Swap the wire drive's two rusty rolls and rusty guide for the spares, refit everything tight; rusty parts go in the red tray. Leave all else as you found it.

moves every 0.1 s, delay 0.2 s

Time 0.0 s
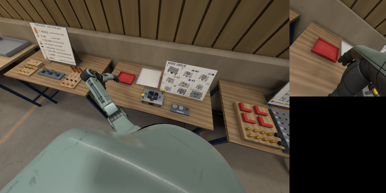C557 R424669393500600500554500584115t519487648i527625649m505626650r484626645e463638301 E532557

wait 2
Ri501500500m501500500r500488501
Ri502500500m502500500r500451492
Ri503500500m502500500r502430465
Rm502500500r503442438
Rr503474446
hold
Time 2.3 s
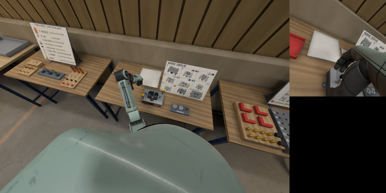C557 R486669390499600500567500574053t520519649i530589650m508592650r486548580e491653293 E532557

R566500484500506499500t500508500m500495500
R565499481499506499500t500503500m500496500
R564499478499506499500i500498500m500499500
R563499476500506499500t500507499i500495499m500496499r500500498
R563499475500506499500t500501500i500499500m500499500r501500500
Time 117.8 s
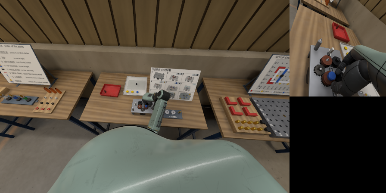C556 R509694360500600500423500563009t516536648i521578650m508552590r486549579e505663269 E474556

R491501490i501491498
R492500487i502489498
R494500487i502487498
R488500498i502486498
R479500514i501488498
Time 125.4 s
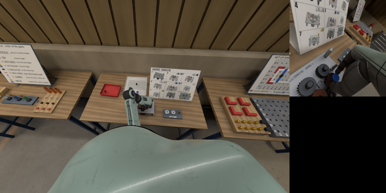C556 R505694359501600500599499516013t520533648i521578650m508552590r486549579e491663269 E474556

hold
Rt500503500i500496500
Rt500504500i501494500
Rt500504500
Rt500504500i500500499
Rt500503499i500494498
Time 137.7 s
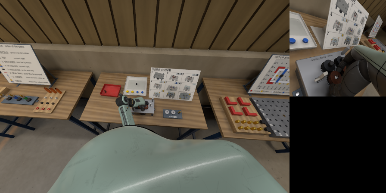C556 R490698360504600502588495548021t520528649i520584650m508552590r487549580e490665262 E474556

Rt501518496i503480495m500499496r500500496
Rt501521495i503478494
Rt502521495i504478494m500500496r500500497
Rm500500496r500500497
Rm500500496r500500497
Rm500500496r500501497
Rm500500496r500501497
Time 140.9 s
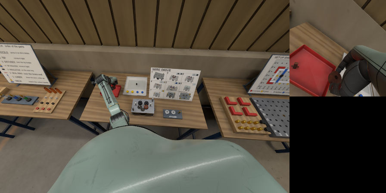C556 R421689411502600500513500599019t520530648i520582650m508554576r487551567e463641305 E474556

R479513516501491501500
R484514511501492501500
R490513507501494502500
R497508503t500521495
hold
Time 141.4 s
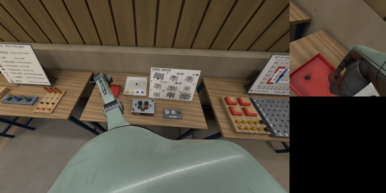C556 R408696420501600499494501600019t520530648i520582650m508554576r487551567e456627317 E474556

hold
hold
hold
hold
hold
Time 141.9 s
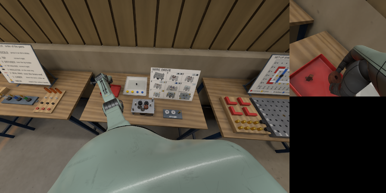C556 R407698421500600500492500600019t520529649i520582650m508554576r487551567e456626317 E474556

R500500499
hold
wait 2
R500501500
R500507500e499505501
R500515500e500514501
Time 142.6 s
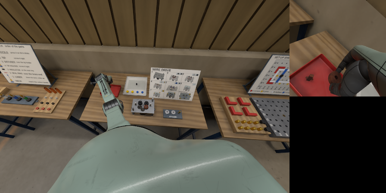C556 R407698421500600500492500600019t520529649i520582650m508554576r487551567e456627317 E474556

R500522500e500519501
R500524500e499519501
R500521500e500518501
R500517500e500518500
R500512500e500519500
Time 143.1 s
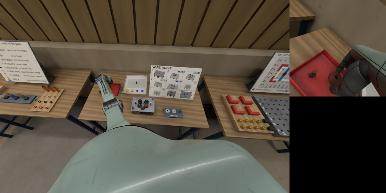C556 R407700421500600500492500600019t520529649i520582650m508554576r487551567e456626318 E474556

R500506500e501515499
Re500507500
hold
hold
hold
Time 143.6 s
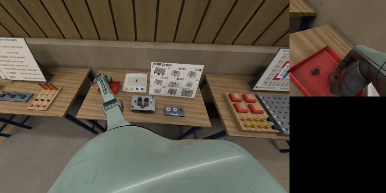C556 R407698421500600500492500600019t520529649i520582650m508554576r487551567e456626317 E474556

R500503500
R500507500
R500508500500499500500
R500507500
hold
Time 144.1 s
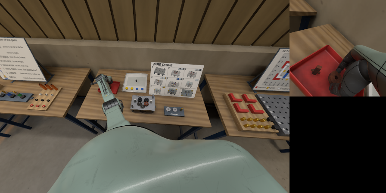C556 R407700421500600500492500600019t520529649i520582650m508554576r487551567e456626318 E474556

hold
hold
R500500500500501499500t501511498i502489498
Rt500501500i500499500
R500500500500502500500t500499500i500501500
hold
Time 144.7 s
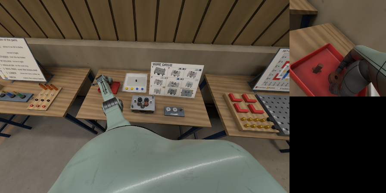C556 R407702421500600500491500600020t520529649i520582650m508554576r487551567e455625318 E474556

R500500500499502500500t500500499i500501500
Rt500499500i500501500
Rt500496500i499505500m500500501r500500501
Rm500499506r500498506
Rt500498500m500500507r500497508
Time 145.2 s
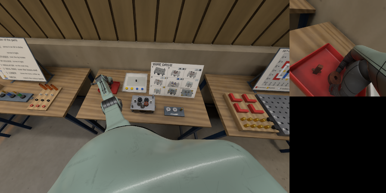C556 R407702421500600500494500600023t519526648i520584650m508554576r487551567e455624319 E474556

Ri500501500m500500507r500497508
R500499500t500501500m500500507r500499506
R500495500m500500503r500500504e501497498
R500487500m500500503e501490498
R500479500m500500502r500500502e501485498
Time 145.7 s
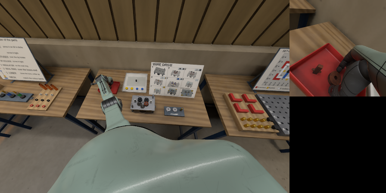C556 R407702421500600499494501600028t519524649i519588650m508553585r487548577e455624319 E474556

R501476499r500500501e501484498
R501479499m500500502e501482498
R500481500e500480500
R500484500e499479501
R500489500e499480502
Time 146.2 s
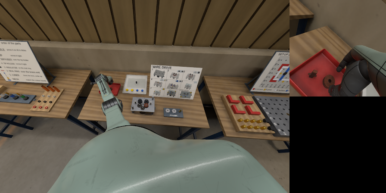C556 R407700421500600500494500600027t519524649i519589650m508553589r487548580e455625318 E474556

hold
R500500500
hold
hold
hold
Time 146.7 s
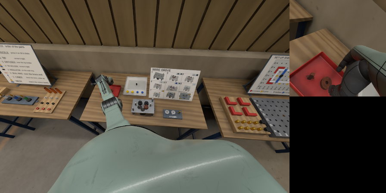C556 R407702421500600499494501600027t519524649i519589650m508553590r487548580e455624319 E474556

R505493497501498500500
R510486494501496500500
R516486490500495500500
R521488487499495500500
R524490485499494500500
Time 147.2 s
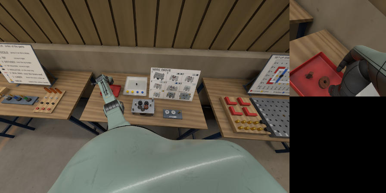C556 R410698419500600501491499600027t519524649i519589650m508553590r487548580e460632313 E474556

R526489483499493500500
R531489480499492500500
R536489478500491500500
R540490476499490500500
R543490474499490500500
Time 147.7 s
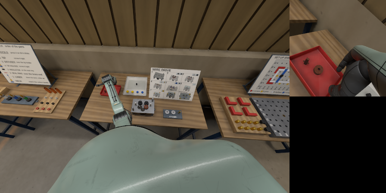C556 R423692411500600500479500598027t519524649i519589650m508553590r487548580e469644305 E474556

R544491473499490500500
R543492473499489500500
R543493473499489499500
R544494473499489499500
R544494473498489500500
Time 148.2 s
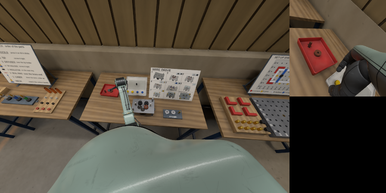C556 R447686396500600501459499591027t519524649i519589650m508553590r487548580e486657289 E474556

R544495473498490500500
R545496473499490500500
R545496473499489499500
R544497473498489499500
R544499473498489500500
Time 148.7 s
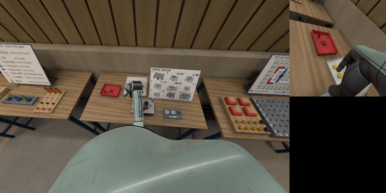C556 R469683382499600501443499582027t519524649i519589650m508553590r487548580e494660280 E474556

R544500473499489500500
R544502473499490499500
R542505474499490499500
R537507477499491500500
R526511484498493500500
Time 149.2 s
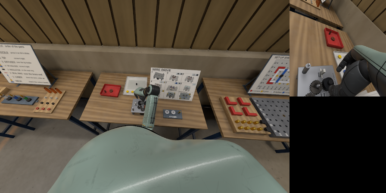C556 R493683367500600501428499569027t519524649i519589650m508553590r487548580e501662273 E474556

R515512491498495499500
R506507496
R502502499
hold
R500500500500500500500
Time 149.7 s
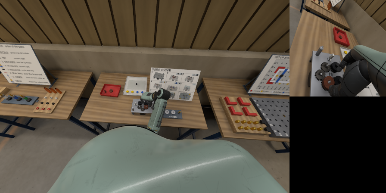C556 R505687359500600500420500561027t519524649i519589650m508553590r487548580e504663270 E474556

R500502500
R501509500501500502500
R501516499502500503500
R501520499502500502500
R500519500502500502500
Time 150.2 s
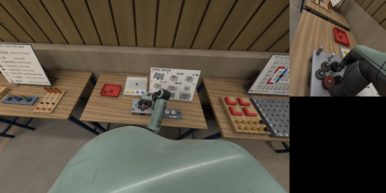C556 R505689359499600501420499560027t519524649i519589650m508553590r487548580e504663270 E474556

R500516500
R500512500
hold
hold
hold
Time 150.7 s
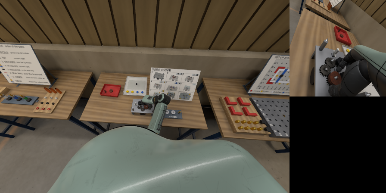C556 R505699359496600503420495560027t519524649i519589650m508553590r487548580e503664266 E474556

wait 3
R500499500
hold
hold
Rt500501500i500498500
Rt500504500i500495500
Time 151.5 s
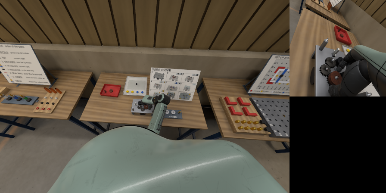C556 R505698359496600503420495560027t519524649i519589650m508553590r487548580e503664266 E474556

Rt500505500i501494500
Rt500505500i501494500
Rt500499500i500497500
Rt500506499i500492498m500500499r500500499
Rt501514497i502485496m500500496r500500497
Rt502523494i504478494r500500496
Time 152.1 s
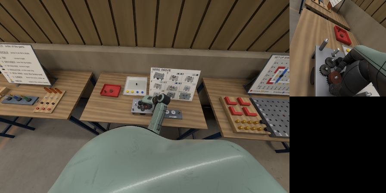C556 R505698359496600503420495560022t519527649i520584651m508553590r487548580e503664266 E474556

Rm500500496r500500496
Ri503479494m500500496r500500497
Rm500500496r500500497
Rm500500496r500500497
Rm500500496r500501497
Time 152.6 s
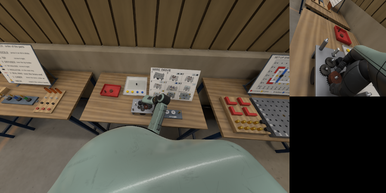C556 R505698359496600503420495560019t519529648i521582650m508553583r487548574e503664266 E474556

Rm500500496r500501497
R500495500
R500489500t503521495m500501497r500501497
R500486500
R500484500
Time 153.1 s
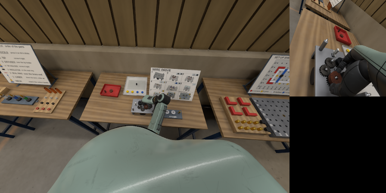C556 R505696359496600503420495560019t519529648i520582650m509553577r487549569e504664266 E474556

R500480500r500502499
R500476500
R489476507499504500500
R474479518499508500500
R463487526499510499500
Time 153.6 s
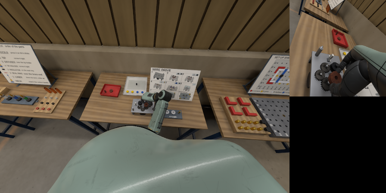C556 R505686359496600503421495561019t519529648i520581650m509554576r487552567e504663269 E474556

R459495528500512500500t504522494
R457500529500512500500
R457502529500512500500
R457504529500512500500
R457506529501511500500
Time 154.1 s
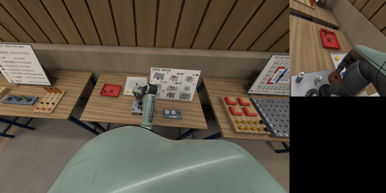C556 R484682374498600502435497576019t520529648i520582650m509554576r487552567e500662275 E474556

R458507529501511500500
R458508529501512500500
R458509529501512500500
R458510529501512500500
R458511529501512500500
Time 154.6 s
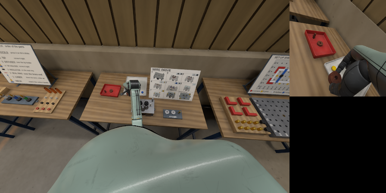C556 R458686392499600501456499590019t520529648i520582650m509554576r487552567e490658286 E474556

R458512529501511500500
R459514528501511500500
R460516527501512500500
R463516525501511500500
R467516523501509500500
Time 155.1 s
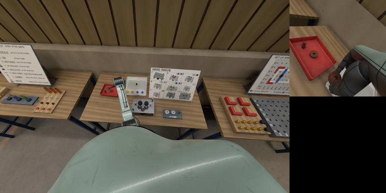C556 R438693406499600500474500597019t520529648i520582650m509554576r487552567e480652296 E474556

R472517520500509500500
R478519515500508499500
R484520512501507499500
R486521510501506500500
R490523507501504500500
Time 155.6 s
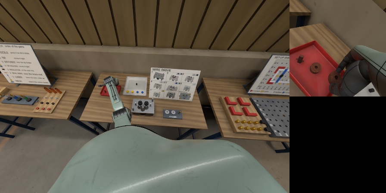C556 R422703417500600499491501600019t520529648i520582650m509554576r487552567e467640309 E474556

R496525503501502500500
R501523500
R502517499
R501510499
hold
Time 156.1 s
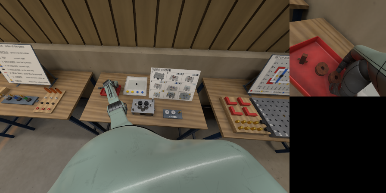C556 R419715419500600500496500600019t520529648i520582650m509554576r487552567e461630316 E474556

hold
R501500500t502521495i503480495
R501500500500501500500t501510498i501490498
Rt500499500i500499500
R500499500500501500500i500501500
R500499500500502500500
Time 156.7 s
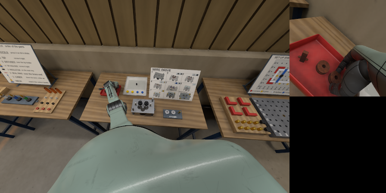C556 R419717420500600500497500600020t520529648i520582650m509554576r487552567e461629317 E474556

R500499500500502500500t500500499i500501500
Rt500499500i500501500
R500500500500501500500t500497500i500504500
Rt500497500i500503499
Rt500498500i500502500m500499504r500498503
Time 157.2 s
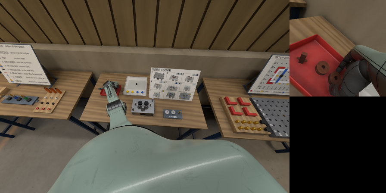C556 R419716420500600500499500600023t520527648i520584650m509554576r487552567e460629317 E474556

Rm500499507r500497507
R500498499i500501500m500500507r500497508
R500492500m499500507r500499507
R501485499m499500506r500500505
R504477498m500499505r500500504
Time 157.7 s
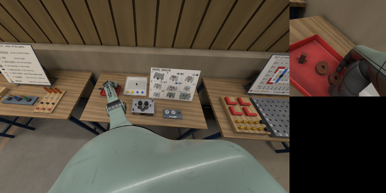C556 R419716420500600500500500600027t520524648i520587650m509553582r487549574e460629317 E474556

R508473496500501500500m500500503
R514473494500502500500i499500500
R523478489499503500500
R529482486499504499500
R534482484499504499500
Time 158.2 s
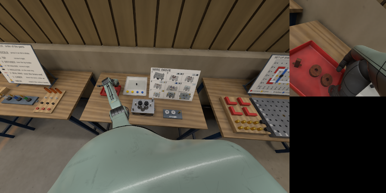C556 R422704418500600501502499600027t520524648i520588650m508552589r487548580e465638310 E474556

R540482481499504500500
R544483479499505500500
R546483479500505499500
R546484479499505499500
R546486478499505500500
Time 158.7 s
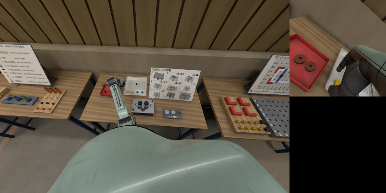C556 R442694408500600501510500600027t520524648i519589650m508552589r487548580e475650298 E474556

R546487478499505500500
R546488478499505499500
R547489478499505499500
R547490478499505499500
R547490478499505499500
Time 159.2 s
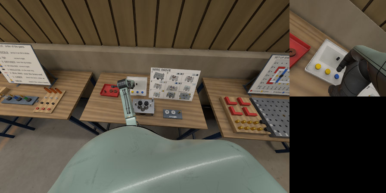C556 R467685396500600501519499598027t520524648i519589650m508552589r487548580e486658286 E474556

R547491478499505499500
R547493478499505500500
R547494478499505500500
R548495478499505499500
R548496478499505499500
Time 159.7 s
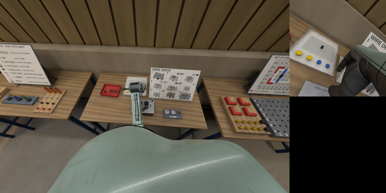C556 R493680383499600501528499596027t520524648i519589650m508552589r487548580e494662276 E474556

R548498478499506499500
R548499478500505499500
R548502477500505499500
R547504477499505500500
R546508478499505500500
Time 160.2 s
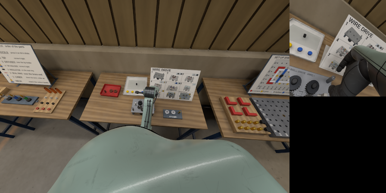C556 R519678371500600501537500593027t520524648i519589650m508552589r487548580e499664267 E474556

R545513479500505499500
R543519479500505499500
R540525480500506499500
R533532484500505499500
R524539488499505499500
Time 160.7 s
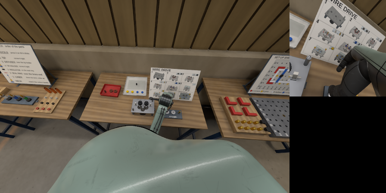C556 R544684358499600500545500589027t520524648i519589650m508552589r487548580e502665260 E474556

R515535493500504499500
R506527497500503499500
R501516499
hold
hold
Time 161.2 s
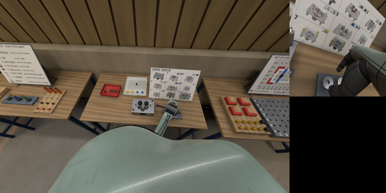C556 R556702352499600499552501585027t520524648i519589650m508552589r487548580e500666254 E474556

R500508501
R500516501
R500520500
R500520500
R500517500
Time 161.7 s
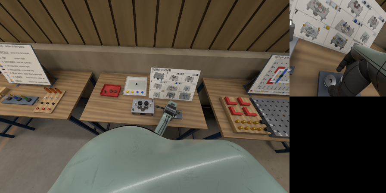C556 R556706353500600500552500585027t520524648i519589650m508552589r487548580e499666253 E474556

R500513500
hold
hold
hold
R500500500t499501500i500499500
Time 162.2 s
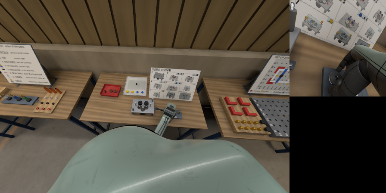C556 R556714353500600500552500585027t520524648i519589650m508552589r487548580e499666252 E474556

Rt499504500i500496500
hold
Rt500504500i500495500
Rt500503500i500495500
Rt500499500
Rt500502500
Rt501510498i501490498m500500498r500500497
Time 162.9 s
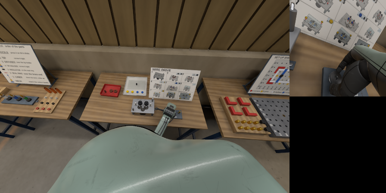C556 R556714353500600500552500585022t519527649i520584650m508552589r487548580e499666252 E474556

Rt502518496i503484496m500500496r500500496
Rt502519495i503482495
Rt502519495i503481495m500500496r500500497
Rm500500496r500500497
Rt501518496m500500496r500500497
Rm500500496r500501497
